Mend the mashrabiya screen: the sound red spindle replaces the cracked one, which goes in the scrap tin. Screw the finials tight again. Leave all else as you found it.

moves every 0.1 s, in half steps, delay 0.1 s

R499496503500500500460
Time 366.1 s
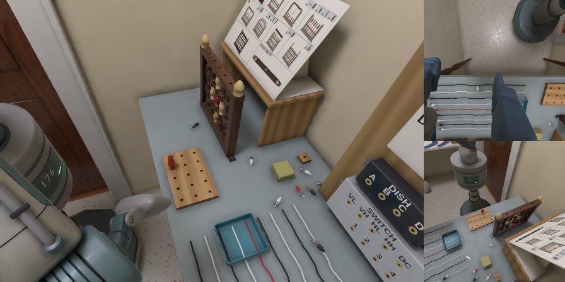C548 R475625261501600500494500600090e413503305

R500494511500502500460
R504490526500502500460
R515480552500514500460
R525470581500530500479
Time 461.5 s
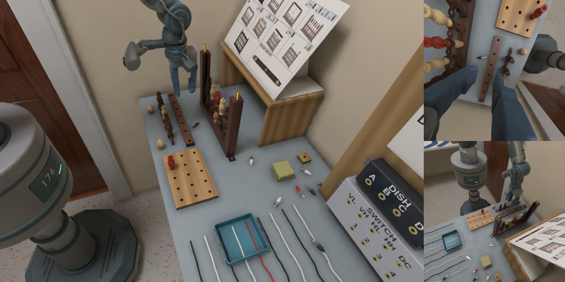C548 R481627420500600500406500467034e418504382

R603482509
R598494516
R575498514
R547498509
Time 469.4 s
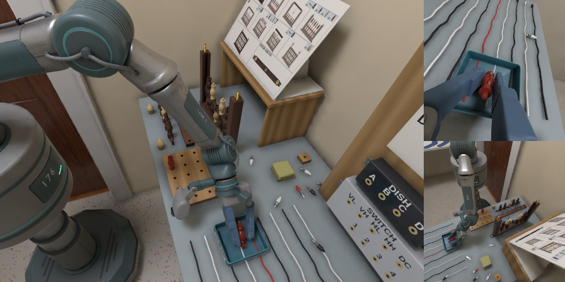C548 R525669309524569432406501467022e452548350

hold
hold
R497500499501500502516
R497498499
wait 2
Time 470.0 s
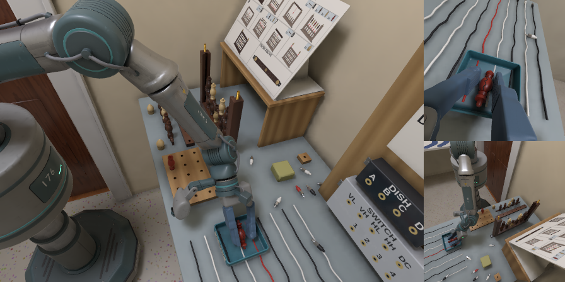C548 R525669308524570432406500467038e452548350

R496496502
hold
R496490500
R493476499
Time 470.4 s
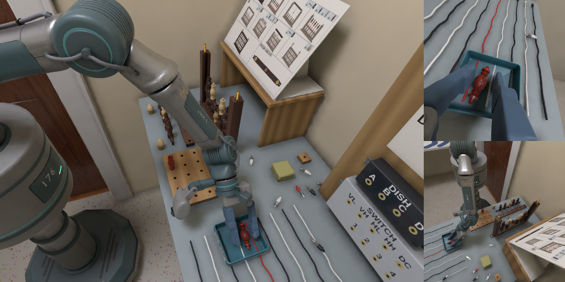C548 R525669308524570433406500467038e452547350

R493450499
R494420500
R487412510504500500497
R471426529512500504500
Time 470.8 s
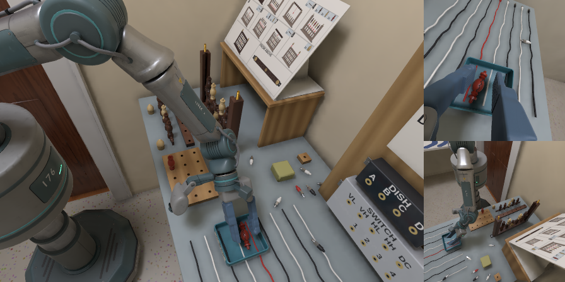C548 R524657308524570433406500466038e448535350

R452452550521500509500
R434478571526500511500
R423494582531500513500
R419500588534502514500
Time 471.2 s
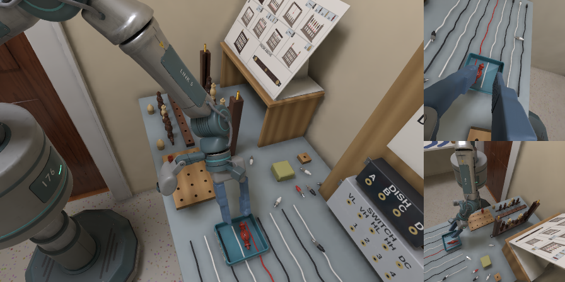C548 R513649320521581444406500466035e440520352

R421500587536502513500
R419500586536500513500
R419498586536500513500
R419498588536500513500
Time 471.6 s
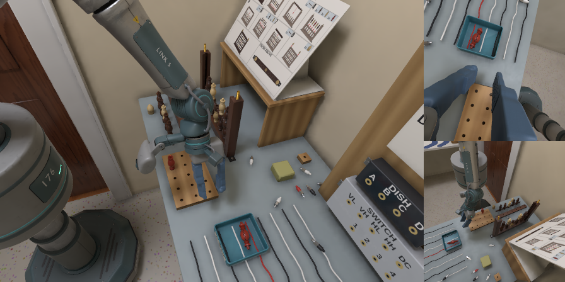C548 R497649338513593465406500466035e432510355

R419500588536500513500
R419500588536500513500
R421498587533500512500
R424496583529500512500
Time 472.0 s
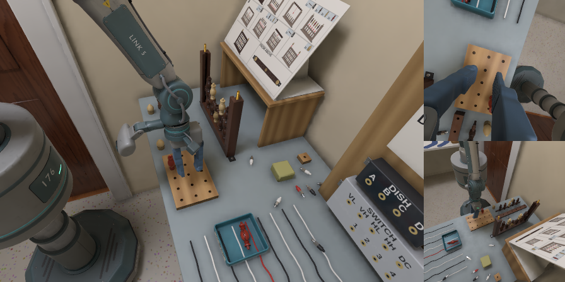C548 R481649356505599488406501466035e426504357

R435496568519500509500
R453498550510500504500
R473500529
R488498512
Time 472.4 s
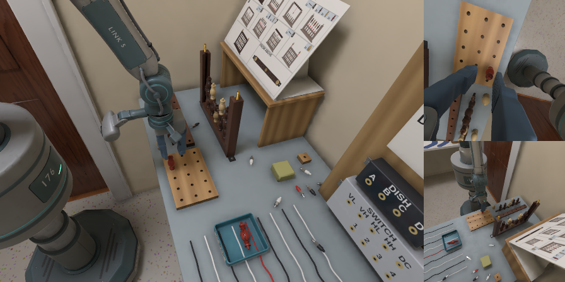C548 R469648368501600499406501466035e423501360

hold
hold
hold
hold
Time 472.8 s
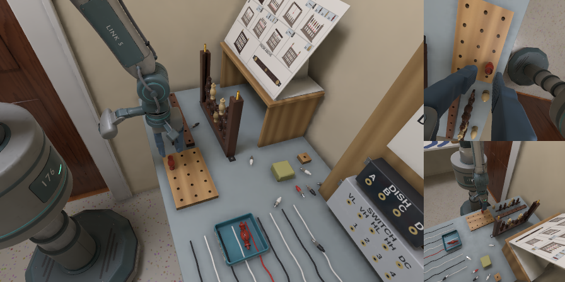C548 R469648369500600500406500466035e423501360

R498510496
R500524494
R500542494
R500554496
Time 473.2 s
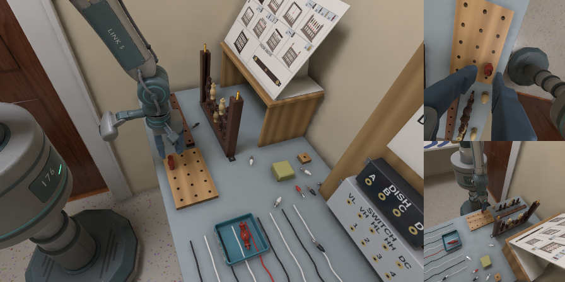C548 R469652368500600500406500466035e426504360

R499558498
R500552500500500500500
R501538502
R503522503
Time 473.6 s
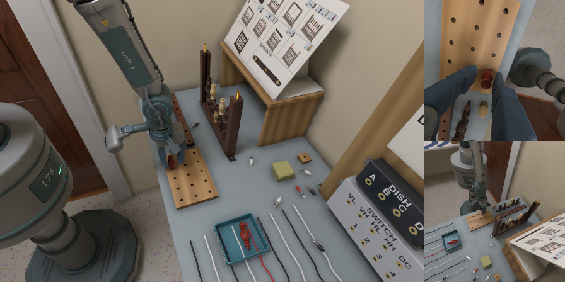C548 R469664368500600500406500466035e433512361

R503508501
hold
hold
R498498501500500500466
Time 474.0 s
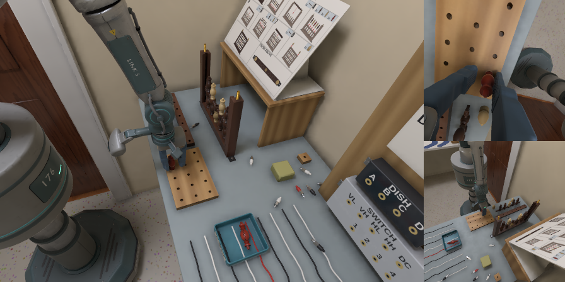C548 R470666369500600500406500466035e434513362

hold
hold
hold
hold
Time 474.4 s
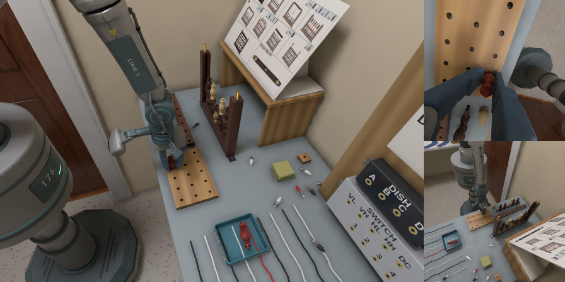C548 R470666369500600500406500466022e434514362

hold
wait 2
R499482498
R499464498
R500436504
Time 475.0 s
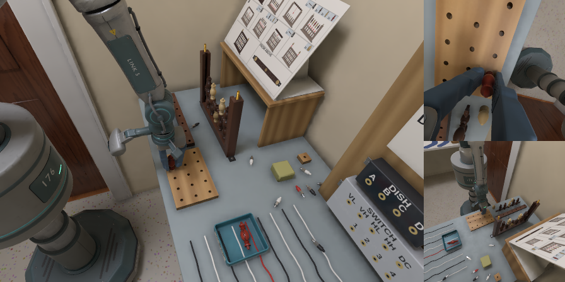C548 R470664369500600500406500466022e432511361

R502416514
R512414538
R522428562
R528446584
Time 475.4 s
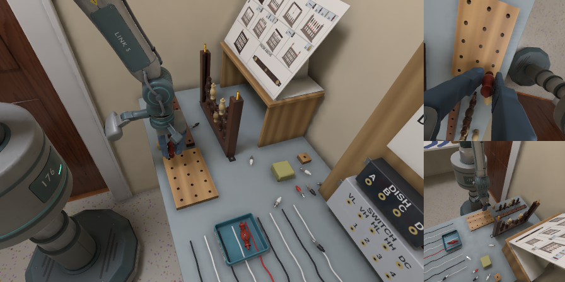C548 R472648374500600500406500466022e423502364

R532458593
R531464595
R531466595
R533464595
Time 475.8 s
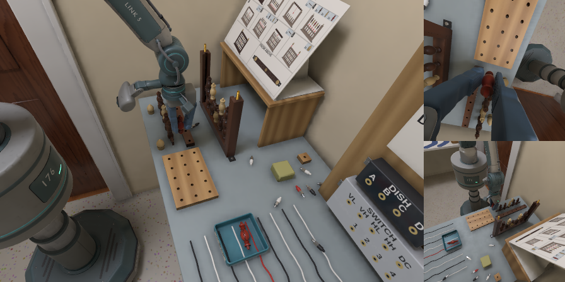C548 R479640394499600499406499466022e421503373

R538466592
R550472585
R566480575
R577488561
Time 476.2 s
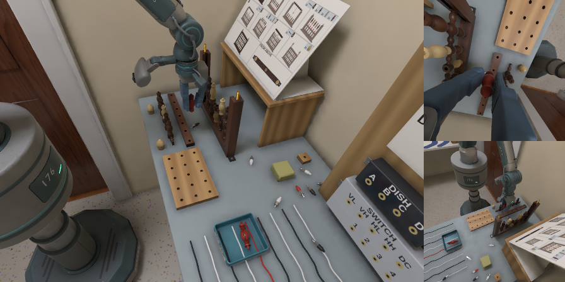C548 R488633413499600499406499466022e424509381

R580494547
R563496532
R541496520
R516496508
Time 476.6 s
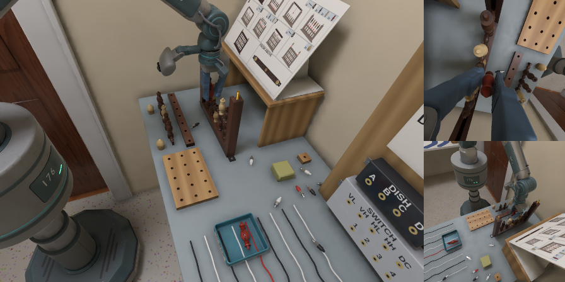C548 R503633422499600500406499466022e431520385

hold
hold
hold
hold
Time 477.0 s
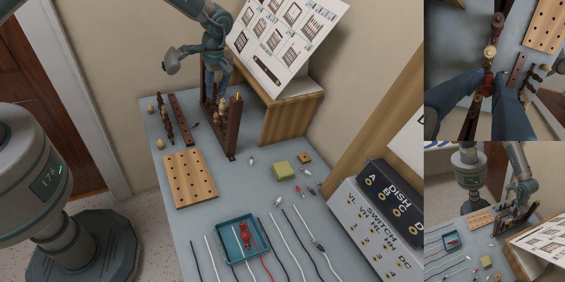C548 R504633423500600500406500466022e431520385

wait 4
R498496496
hold
hold
hold
R506502498
R513508499
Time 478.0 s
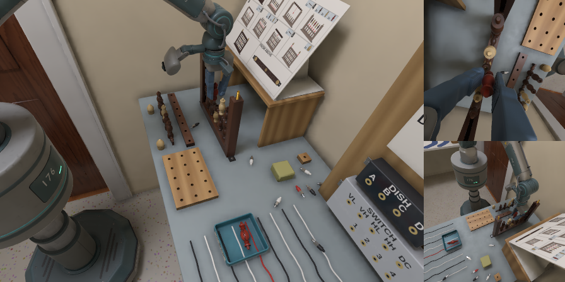C548 R505633423500600500406500466022e431521385

R513518499
R508526499
R504524498
R499516498
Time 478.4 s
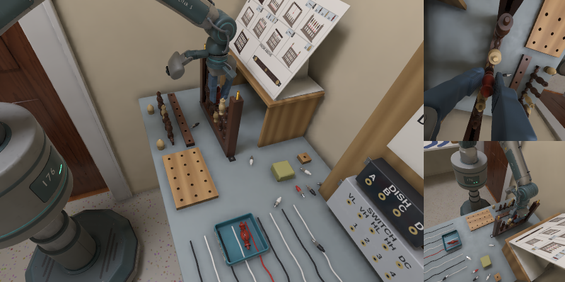C548 R507638423499600500406499466022e434525386

R497512499
R497510499
R497514497
R497518497
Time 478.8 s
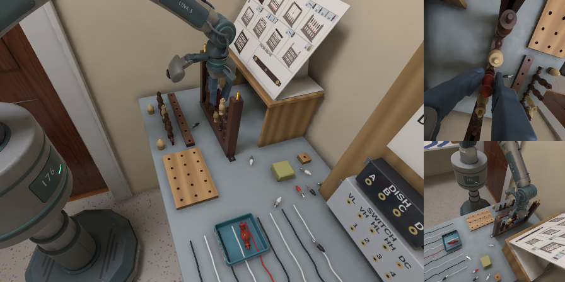C548 R507640423500600500406500466022e434526386

R497512497
hold
R497502497
hold
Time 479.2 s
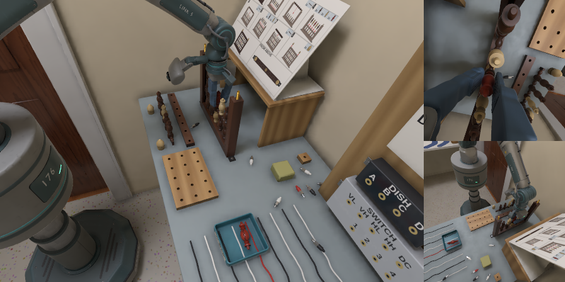C548 R507641423500600500406500466022e434527386

hold
hold
R497500497500502500512
R497498497
hold
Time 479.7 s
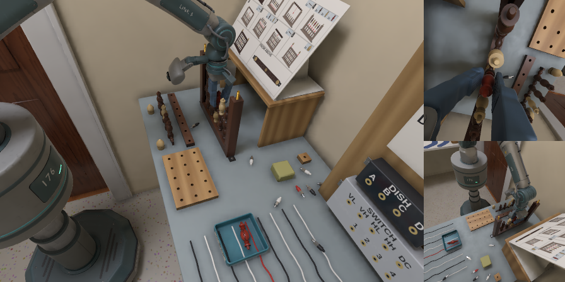C548 R507642423500600500406500467034e434527386

R497492497
R494480496
R491464495
R494434496
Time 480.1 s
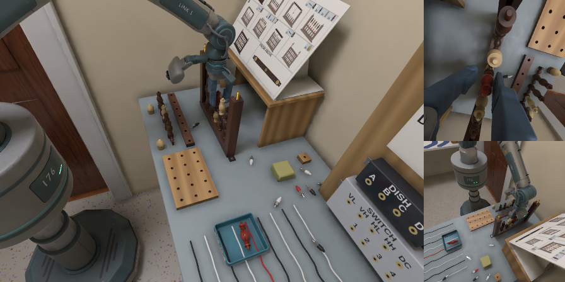C548 R507638423500600500406500467034e433524386

R495412498
R488412496
R471434493
R442464485
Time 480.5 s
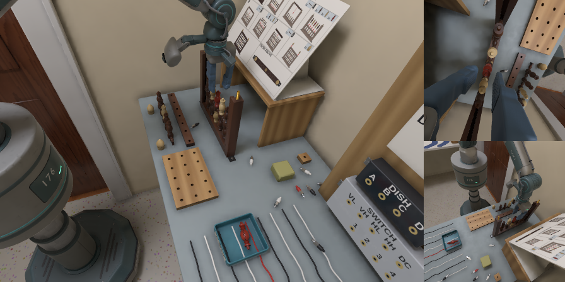C548 R504622422500600500406500467034e428515383

R414486480
R397504482
R393516488
R400536505
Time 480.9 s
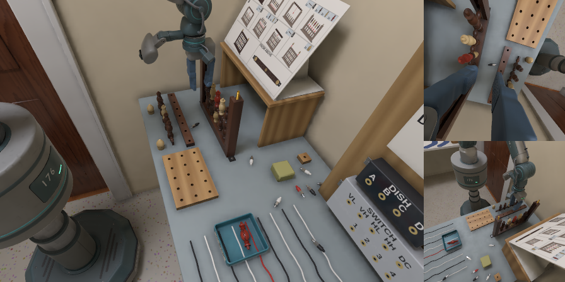C548 R485623419501600500406501467034e417502381

R410554518
R416566526
R419566529
R421564528
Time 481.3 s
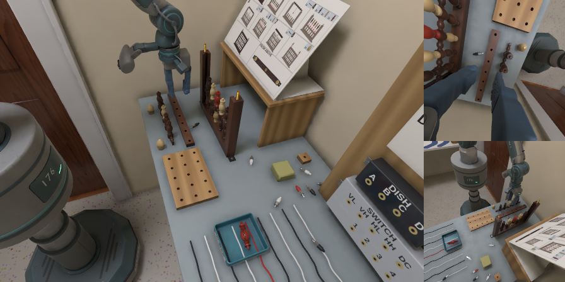C548 R467636425501600500406501467034e413502387

R426562526
R446546520
R464528513
R483512505
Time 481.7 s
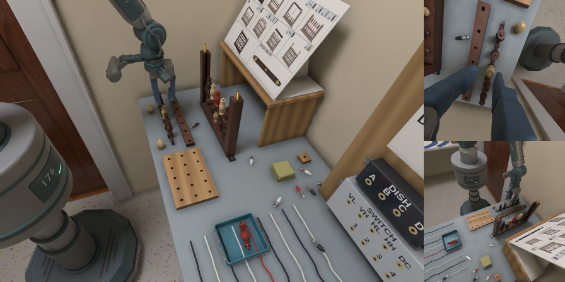C548 R455646429500600500406500467034e412505394

R491502499
hold
hold
hold
R500510500
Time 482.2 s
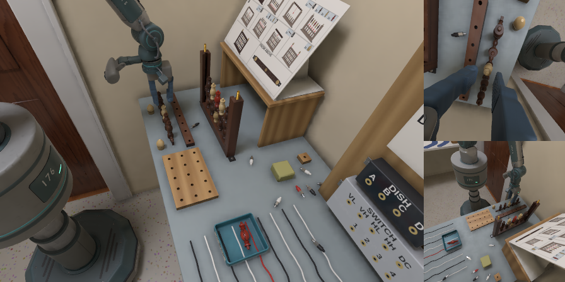C548 R454647430500600500406500467034e411505394

R498526501
R497546499
R497556497
R498562496
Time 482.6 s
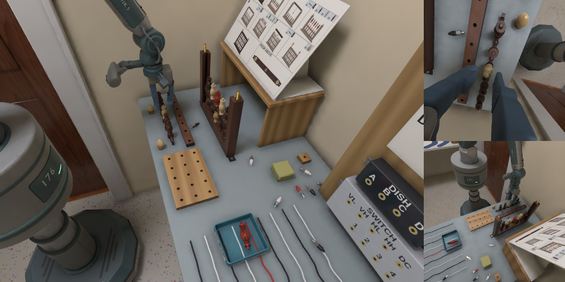C548 R454654430500600500406500467034e415511397

R499562498
R497560499
R500556500
R502540499
